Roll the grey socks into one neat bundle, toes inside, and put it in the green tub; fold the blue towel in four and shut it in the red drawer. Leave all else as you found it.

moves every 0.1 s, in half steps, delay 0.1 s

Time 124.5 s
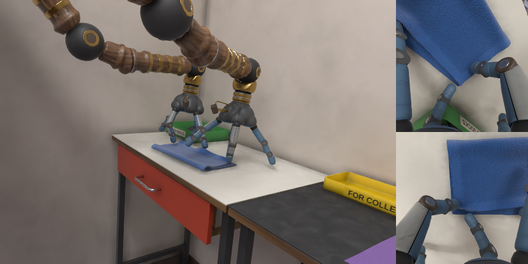C511 R534566494489599492510510599029t500476679i642500661m500524678r358500660e483470417 L491566542489599491426486434057t500540679i636500666m500464678r359500662e416484484

R481450497504504495500 L498448497500516497500i506500495
R468454493506508491500t500502500 L491456491499530496500i506500495
R460464489508512487500m500499500 L490468492498534497500i505500496
R456474489510516483500 L491478494498532497500i505500496
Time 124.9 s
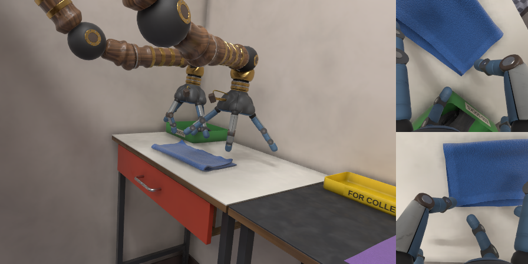C511 R531556495492600494514507599035t500473679i646500657m500527679r354500657e480477411 L492556542490599493419488443070t500545679i638500665m500455679r354500658e415485484

R449482487512518482500 L491484494498530497500i505500496
R448482488513520481500 L489486491498530497500i505500496
R435484484517522479500e440560439 L488486489498536494500i504500496
R417488480521524478500e424564429 L485486489498542494500
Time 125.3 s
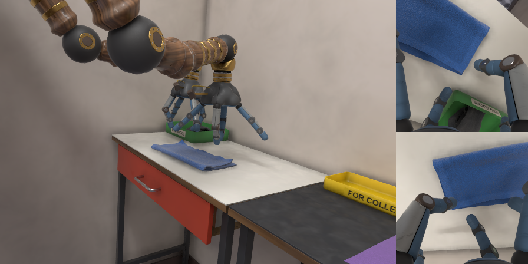C511 R521551493506600504527495596034t500473679i646500657m500527679r354500657e468492398 L490553541491599494407489465070t500545679i643500661m500455679r354500658e412487483

R405492476523526477500 L482488485499544496500i504500496
R400500475524526476500 L484488484499546496500i503500497
R396508477526526477500 L481492484498548494500
R396516477528526478500 L480496485498550494500
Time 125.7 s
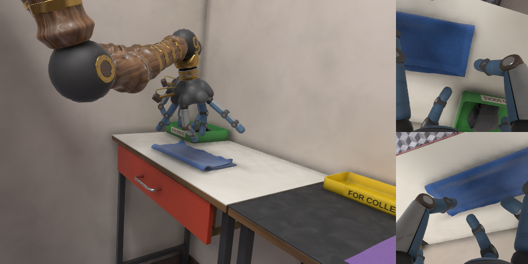C511 R503549489525595518542473587034t500473679i646500657m500527679r354500657e447505382 L487550538493600496400493498070t500545679i642500661m500455679r354500658e407492481

R395526476530524479500 L480500485499552496500i503500497
R395538476531524478500 L481502484499552496500
R395550476534524479500 L480506482501554494500i503500497
R401560477535522480500 L481508484501554494500i503500497
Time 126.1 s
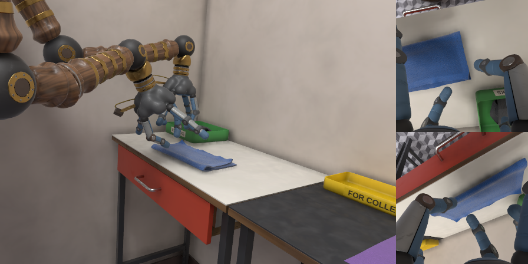C511 R481554485544584531551448569034t500474679i646500657m500527679r354500657e421512364 L483550535496600497407498538070t500545679i640500662m500455679r354500658e400496480

R411568477537520479500 L482512485502554496500i503500497
R420574480535518480500 L482516485502552496500i506500494
R432578486528512488500 L484524484500546497500
R448576488517506493500 L484530487500534497500
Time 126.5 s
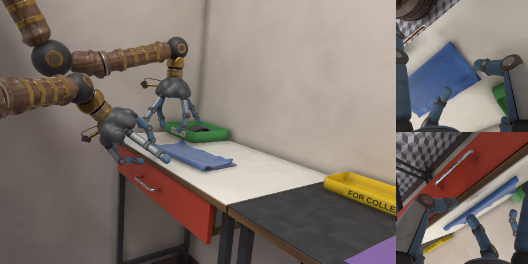C511 R463568481561567542551426543034t500474679i646500657m500527679r354500657e402510349 L479553532499600499431500572070t500545679i639500664m500455679r354500657e392500478

R462570490 L490518492502518499500
R472560491502500499500
R485532496
R495508496 L500498497
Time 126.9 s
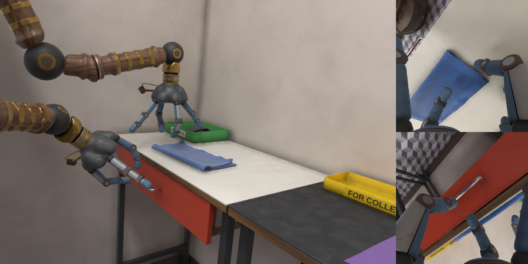C511 R454583479565561545550421536034t500474679i646500657m500527679r354500657e401510348 L477557531500600500444500583070t500545679i640500663m500455679r354500657e389502477

R500498497
hold
hold
hold
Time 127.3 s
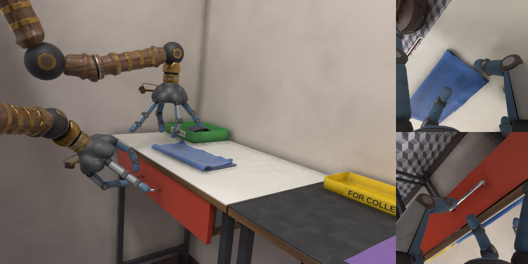C511 R453585479564562546550421536034t500473679i646500657m500527679r354500657e401510348 L477557531500600500444500583070t500545679i640500663m500455679r354500657e389502477

hold
R502498499 L502498499
hold
hold
L499502498499500498500
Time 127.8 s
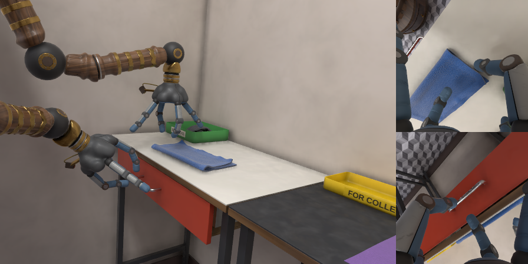C511 R454585479564562546550421536034t500473679i646500657m500527679r354500657e401510348 L477557531500600500444500583070t500545679i640500663m500455679r354500657e389502477

L501522502495504496500t500495500m500505500
L506542505492506496500
L507546507492506496500m500505500
L506538505494506495500t500495500m500505500
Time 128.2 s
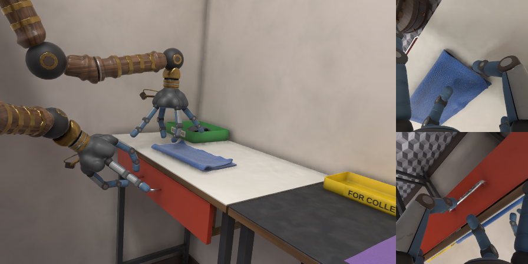C511 R453584479564562546550421536034t500473679i646500657m500527679r354500657e401510348 L479563531502600496446505584062t500541679i640500663m500459679r354500657e389501478

R499500498 L501530502m500505500
L500522500t500495500m500505500
L499512498t500495500m500505500
L498506497499500498500m500505500
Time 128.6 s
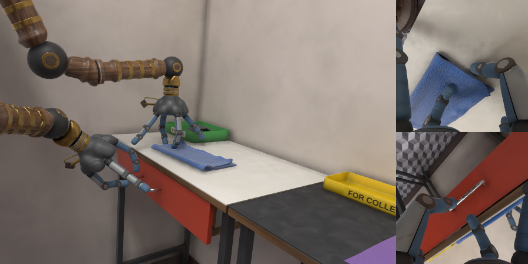C511 R453585479564562546550421536034t500474679i646500657m500527679r354500657e401510348 L479569532504600494448507585052t500535678i640500663m500464679r354500657e390501479

Lt500496500m500505500
Lt500496501m500505500
Lm500505500
Lt500496501m500505500
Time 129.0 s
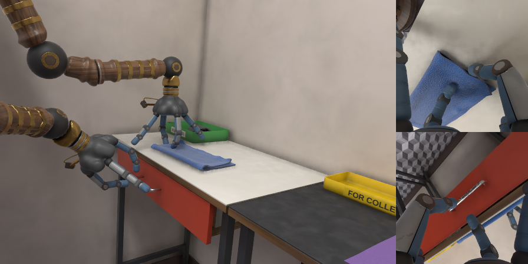C511 R453585479564562546550421536034t500473679i646500657m500527679r354500657e401510348 L480569532505600493448508585041t500530678i640500663m500469679r354500657e390501479

Lt500495500m500505500
Lt500495500m500505500
L498506497t500495500m500505500
Lt500496500m500505500
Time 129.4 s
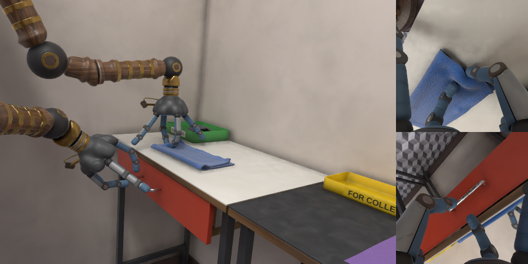C511 R453585479564562546550421536034t500473679i646500657m500527679r354500657e401510348 L480569532505600493448509585030t500524679i640500663m500474679r354500657e390501479

Lt500496500m500505500
Lt500496500m500499500
Lt500496500
Lt500496500
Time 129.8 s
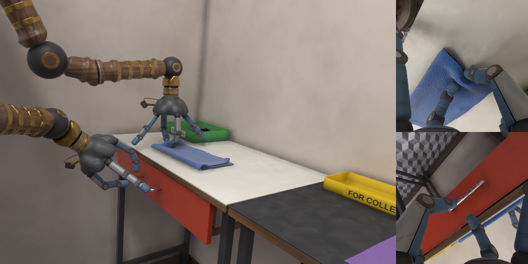C511 R453585479564562546550421536034t500473679i646500657m500527679r354500657e401510348 L480569532505600492448509585022t500518679i640500663m500477678r354500657e390501479

Lt500496501
Lt500496500
Lt500496500
Lt500495500
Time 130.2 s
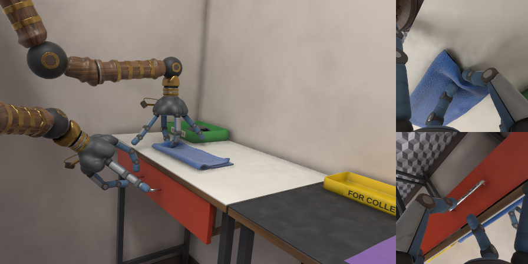C511 R453585479564562546550421536034t500473679i646500657m500527679r354500657e401510348 L480569532505600493448509585018t500513679i640500663m500476678r354500657e390501479

hold
Lt500495500
Lt500495500
Lt500495500
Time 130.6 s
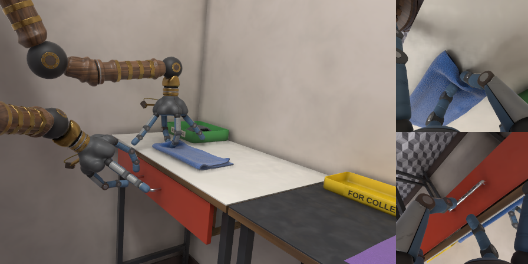C511 R453585479564562546550421536034t500474679i646500657m500527679r354500657e401510348 L480569532505600493448509585013t500508679i640500663m500476678r354500657e390501479

Lt500494501
Lt500491495i504500496m500511495r503500502
L499506496501500502500t500483487i501500499m500524487r506500505
Lt500478482i497500502m500534480r508500506
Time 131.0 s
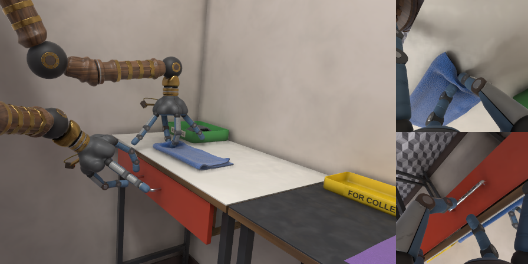C511 R453585479564562546550421536034t500473679i646500657m500527679r354500657e401510348 L480569532505600493448509585007t500502679i639500663m500476678r356500659e390501479

Li495500504r508500506
Li495500504m500530482r508500506
L496498498t500480486i497500502r508500505
L501478494r508500505
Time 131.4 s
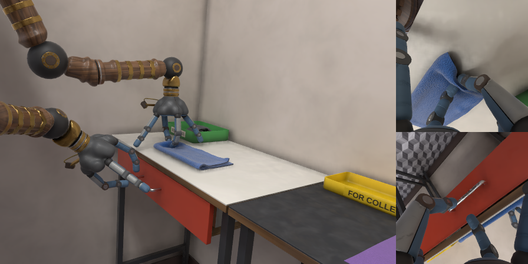C511 R453585479564562546550421536034t500473679i646500657m500527679r354500657e401510348 L480569532505600493448509585004t500501677i632500669m499478677r365500666e390501479

L506452488505500504500i498500501r508500505
L516432477510500508500i497500502r507500504e522494490
L525424466515500511500i496500502r507500504
L537424452516500513500i496500502r506500504
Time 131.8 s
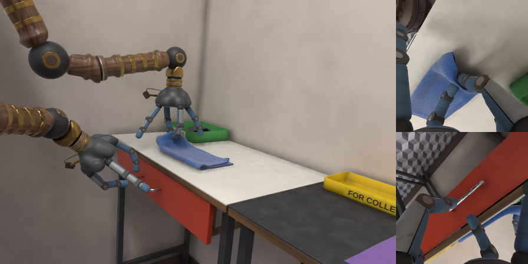C511 R453585479564562545550421536034t500473679i646500657m500527679r354500657e401510348 L482559529501600498448503585003t500502677i629500671m500479677r375500671e391501478

L548430442516500513500r505500503
L554446433515500511500i495500502r506500503
L557462428512500511500i495500503r506500503
L557484428510502510500i494500503
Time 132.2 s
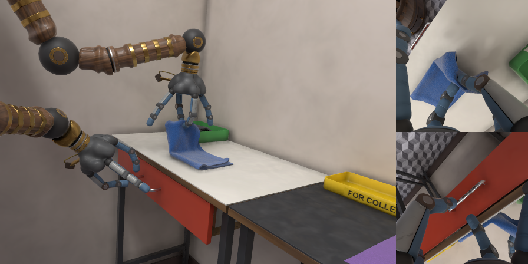C511 R453585479564562546550421536034t500474679i646500657m500527679r354500657e401510348 L492545517492599510448488585003t500502677i623500674m500479676r381500675e400497475

L554504431509502509500i495500502
L549522437509500506500i497500501
L545534442509500506500i497500501
L536538453506500505500
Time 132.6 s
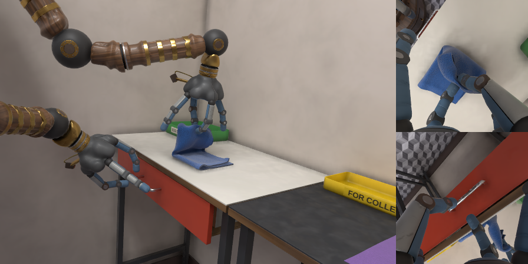C511 R454585479564562546550421536034t500473679i646500657m500527679r354500657e401510348 L504548502486597517450478584003t500502678i618500676m500479676r384500677e411492471

L528538463504500502500
L519540472503500500500
L516542477503502500500
L515540480503502500500
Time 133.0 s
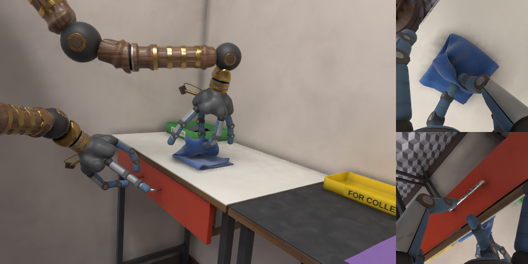C511 R454585479564562546550421536034t500473679i646500657m500527679r354500657e401510348 L510557495482596521451473583003t500502678i616500677m500480676r385500677e418487468

L513536481503500500500
L506522488t500479485
L499506496502500499500
L497498500
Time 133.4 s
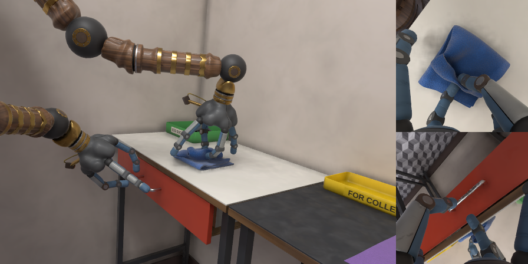C511 R454585479564562546550421536034t500473679i646500657m500527679r354500657e401510348 L513564492481596522451471582003t500502678i616500677m500480676r385500677e423484466

hold
hold
hold
L505498489
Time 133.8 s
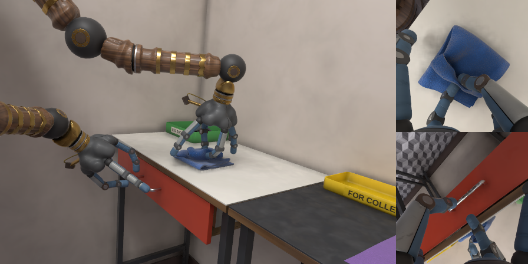C511 R453585479564562546550421536034t500473679i646500657m500527679r354500657e401510348 L513564492482596523451471582003t500502678i616500677m500480676r385500677e422484466

L512498482
L508498487
L501498494
hold
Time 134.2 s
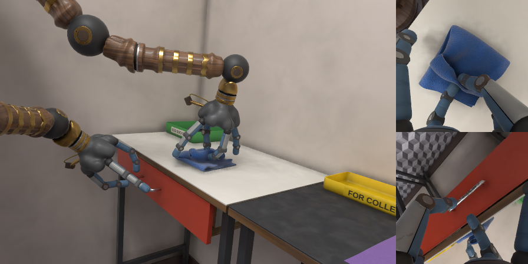C511 R454585479564562546550421536034t500474679i646500657m500527679r354500657e401510348 L515564490481596523451471582003t500502678i616500677m500480676r385500677e424482465

hold
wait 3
L497498502
hold
L497498500
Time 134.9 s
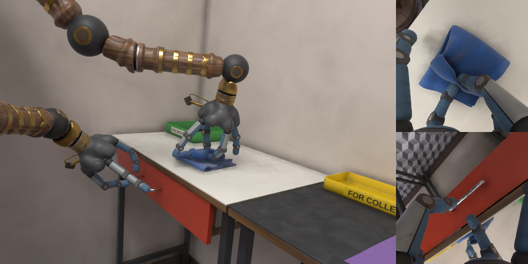C511 R454585479564562546550421536034t500473679i646500657m500527679r354500657e401510348 L514564490482596523451471582003t500502678i616500677m500480676r385500677e424482465

hold
hold
hold
R511510509 L501500494t500485488i502500499m500524485r497500499
R525524519 L505502489t500507498i514500493m500506495r485500492
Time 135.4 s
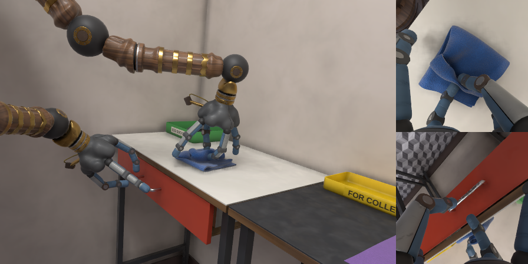C511 R454585479564562546550421536034t500473679i646500657m500527679r354500657e401510348 L514564490482596523451471582003t500502678i616500677m500480676r384500677e424482465

R532528522 L510500483t500532501i524500486m500484501r479500487
R529528521 L514498478t500536502i522500486m500475503r475500484
R523526518 L519498467t500530502i517500487m501473505r481500487
R521522517 L523494462t500517500m501485502r490500493
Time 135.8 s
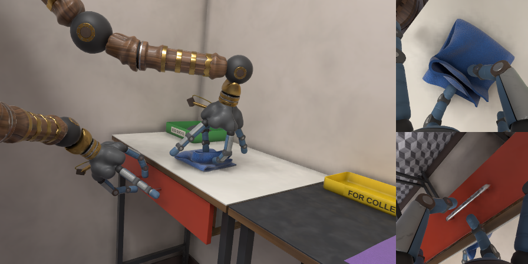C511 R461591484565561545550421536034t500474679i646500657m500527679r354500657e408511354 L517564486482596523451471582050t500534679i639500664m499464677r361500663e427480464

R519516513 L515474472t500507500m500495501r496500497
R514512510 L505454487500498497500
R506508505 L492450496504484488500
R500502503 L484454499507470475500
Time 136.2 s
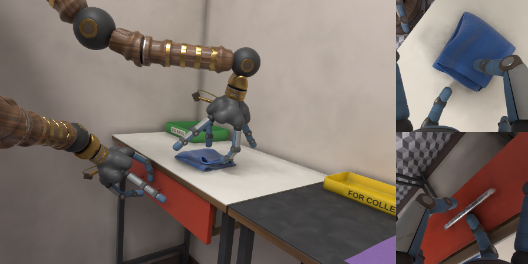C511 R465595487564561546550421536032t500473679i646500657m500525678r354500657e413512359 L521558481483596523449471581070t500545679i645500658m500455679r355500659e429478462

L477462499510460469500
Rm500502501 L474470501509456464500r498500498
L471478501506454464500
Rm501503501 L468484503506454464500
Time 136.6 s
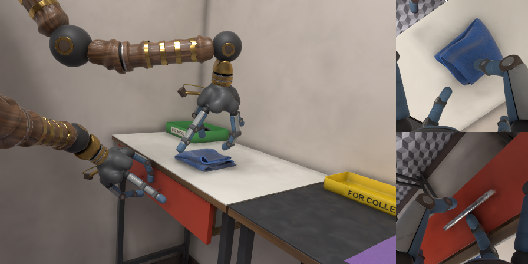C511 R465595487564561546550421536032t500473679i646500657m500525678r354500657e413512359 L517550480500596526421483559070t500545679i645500658m500455679r356500659e415490460

L468488503504454463500
L467490501500454461500
Rm501504501 L465492502499454460500
L465496502497456461500
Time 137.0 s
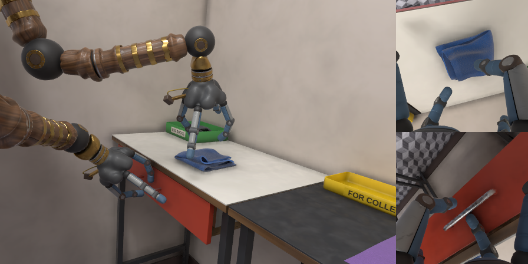C511 R465595487564561546550421536032t500473679i646500657m500525678r354500657e413512359 L511547481517594531404509528070t500545679i645500658m500455679r356500659e398501457

L468500503494458460500
Rm501504501 L468504503493458459500
L467506501491458460500
Rm501505502 L468508500489460459500
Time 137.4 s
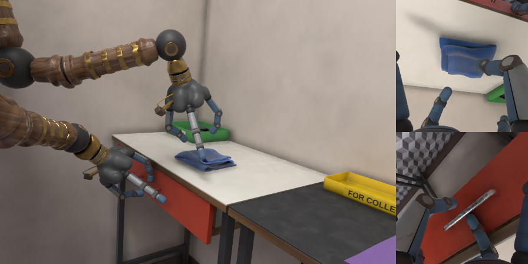C511 R465595487564561546550421536033t500473679i646500657m500526678r354500657e413512359 L504547482535587535408539494070t500545679i645500658m500455679r356500660e380508454

L471512501486462459500
L472516502485464457500
L474524501486470463500
L476528500488478472500
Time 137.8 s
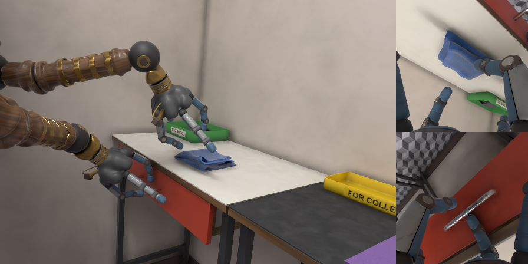C511 R465595487564561546550421536033t500473679i646500657m500526678r354500657e413512359 L499550482550578538430562464070t500545679i646500658m500455679r356500660e363511453

L484518499494488485500
Rm501505502
Lr497500497
hold
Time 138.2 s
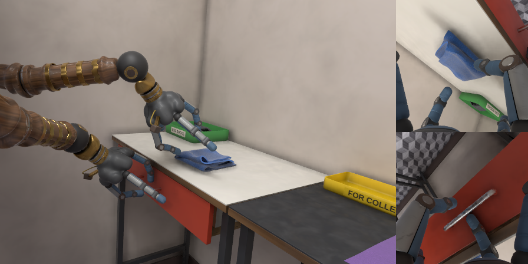C511 R465595487564561546550421536033t500473679i646500657m500526679r354500657e413512359 L496553483554574539440567456070t500545679i646500658m500455679r356500660e355512453

hold
hold
Rt500505500m500497501 L503520498500498500500t500494500m500506500r498500498
Rm500496501 L508540497500494500500
Rt500506500m500495500 L509542496500494500500t500494500m500506500
